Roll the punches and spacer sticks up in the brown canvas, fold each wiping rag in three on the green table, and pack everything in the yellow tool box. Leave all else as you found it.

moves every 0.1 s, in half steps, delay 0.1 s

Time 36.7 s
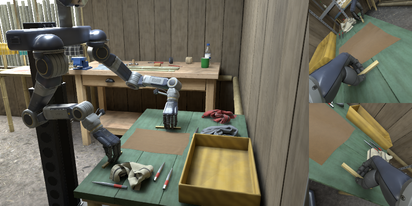C518 R449644508500600500594500465007t516534624i522556626m504556625r487554622l473553609e355609547 L513644590500600500528500596007t516466624i521444626m504444625r487446622l472448609e465595662

L497482500502498499500
L499472498500494497500t499485495r501502499
L498470494500488500500
L494472490500482500500
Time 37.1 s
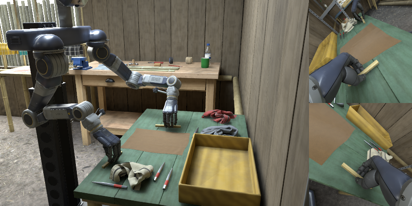C518 R449644508500600500594500465007t516534624i522556626m504556625r487554622l473553609e355609547 L512641590501600500526500596007t516466624i521444626m504444625r487446622l472448609e464595663

R500498500 L490482482500474500500
R498496501 L485492476500470500500
R497494500500498500500t499514495 L483496472500468500500
R499494498 L483498472500468500500e482514500
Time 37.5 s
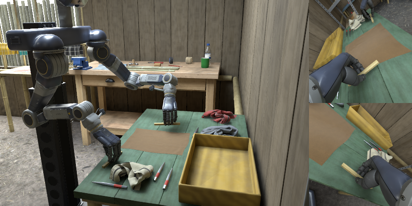C518 R449644508500600500594500465007t516534624i522556626m504556625r487554622l473553609e355610547 L511637587500600500509500600007t516466624i521444626m504444625r488446622l472448609e461597664

R500494500 L485498473500468500500
R500494500 L485498473500468500500
R499492498 L485498473499468498500
R499492498500498500500 L483498472499468498500
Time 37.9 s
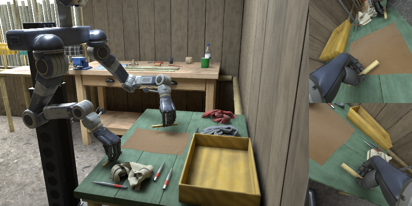C518 R449643508500600500594500466007t515534624i522556626m504556625r487554622l473553609e356610547 L507637580500600500481500598007t516466624i521444626m504444625r488446622l472448609e456602663

R498492501 L485496471500468500500
R498492501 L485498471500468500500
R500492500 L485498473500466500500
R499492498500498500500 L485498473500466500500
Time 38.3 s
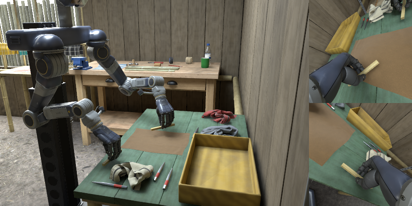C518 R449641508500600500594500467007t515534624i522556626m504556625r487554622l473553609e356610546 L505637575500600500461500592007t516466624i521444626m504444625r488446622l472448609e453605660

R497492500 L485498473500468500500e493514477
R498492501 L483498472500468500500e495514476
R500492500500498500500 L485496473502468499500
R500492500 L485498473500466500500
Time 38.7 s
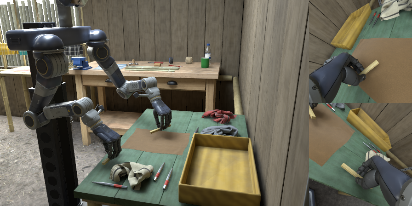C518 R449639508500600500595500468007t515534624i522556626m504556625r487554622l473553609e358611546 L501637568500600500437500578007t516466624i521444626m504444625r488446622l472448609e451610653

R500492500 L485498473499466498500
R498492501 L485498473500468500500
R497492500500498500500 L485498473500468500500
R497494500 L486498472500468500500
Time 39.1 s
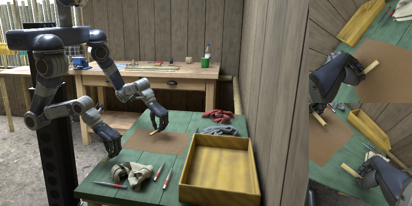C518 R450638508500600500595500468007t515534624i522556626m504556625r487554622l473553609e358611545 L499636563500600500422500562007t516466624i521444626m504444625r488446622l472448609e450612647

R500494500 L485500473500468500500
R500494500i499490496r501497499 L486502475502470499500
R498494501 L489508481502478499500
L492514488500486500500
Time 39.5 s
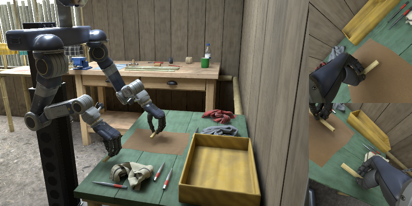C518 R450637508499600500595501469007t515534624i521556626m504556625r487554622l473553609e359612545 L496637557500600501408500540007t516466624i521444626m504444625r488446622l472448609e453613638

R498496501502498499500 L496520495
L497524500t498486495i500509497m501503499e494502502
R498498501500500500500 L497524500
L499520498
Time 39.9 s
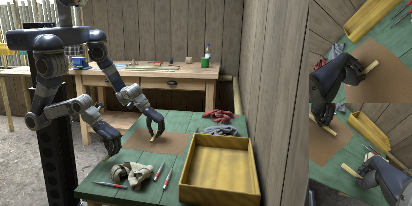C518 R450636508500600501595500470007t515533624i521556626m504556625r488554622l473553609e359612545 L495641555500600501407500536007t515466624i521444626m504444625r488446622l472448609e452613638

L499512498
L498504501
hold
hold
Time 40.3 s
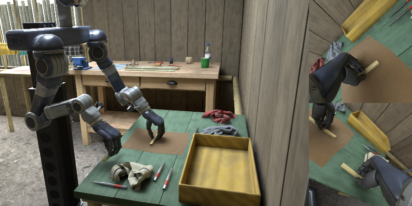C518 R450636508500600500595500470007t515533624i521556626m504556625r488554622l473553609e359612545 L495644555500600501407499536007t515466624i521444626m505444625r488446622l472448609e450614638

hold
Lt499493498i500504499m500502499r500501499
Lt500500501i500501500m500501500r500501500
Lt500501500i500499500m500498500r500498500l500498500
Lt500502500i500497500m500497500r500497500l500497500
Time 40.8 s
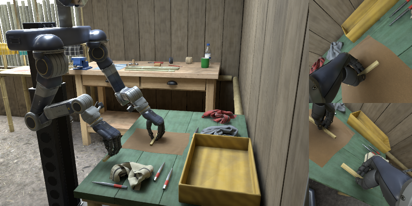C518 R450636508500600501595500470007t515533624i521556626m504556625r488554622l473553609e359612545 L495644555500600501407500536009t515468625i522443626m505444625r488446622l472448609e450614638

Lt500503499i500496500m500495500r500495500l500495500
Lt500507499i500490499m500491500r500489500l499490500
Lt500506500m500491500r500489500l500488500
Lt500503500
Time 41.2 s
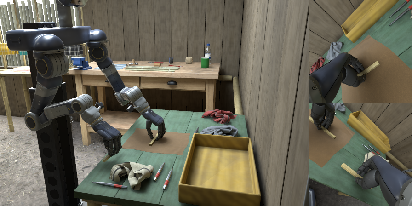C518 R450636508500600501595500470007t515533624i521556626m504556625r488554622l473553609e359612545 L495644555500600501407500536021t515472624i522436625m505437625r488437622l472440609e450614638

Ll501492500
hold
Li499500500
hold
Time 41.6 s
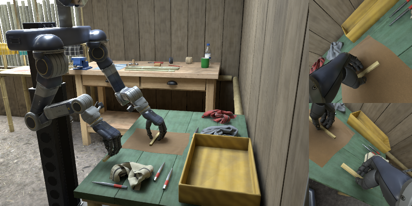C518 R450636508500600501595500470007t515533624i521556626m504556625r488554622l473553609e359612545 L495644555500600501407500536027t515474624i521432625m504432625r488432622l473430609e450614638

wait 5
R501498502 L498496501
R504498505 L498488501
R507496508 L498478501
R508494509499498498500 L501470502
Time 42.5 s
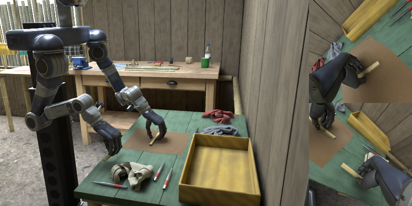C518 R450636508500600501595500470007t515533624i521556626m504556625r488554622l473553609e360612545 L495643555500600501407500536027t515474624i521432625m504432625r488432622l473430609e451614638

R511494512 L503464503
R516496521500498500500 L512464505
R522498531500496500500 L526472509
R535498549500496500500 L544482514500502500500
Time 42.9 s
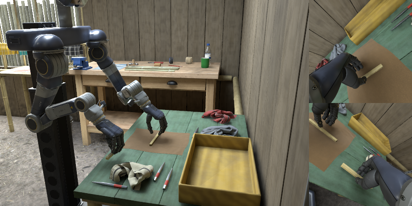C518 R453635511500600500596500471007t515533624i521556626m504556625r488554622l473553609e361613543 L497636556500600501407500536027t515474624i521432625m504432625r488432622l473430609e454612637

R544500565500496500500 L560490520e527482513
R549500574500496500500 L567494522500502500500e529480515
R551500577500496500500 L569496522500504500500e525480513
R553500579502496499500 L569498522e523482512
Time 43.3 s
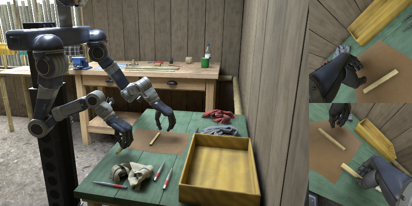C518 R462635524500600500597500474007t515533624i521556626m504556625r488554622l473553609e367617536 L509633559500600501407499538027t515474624i521432625m505432625r488432622l473430609e460608639

R553502579502494499500t499514496m501497499r500497498 L571498520499502498500e526480509
R551502580 L571496520499502498500
R551500580500496500500 L571496523500504500500
R550500576500494500500 L569496522
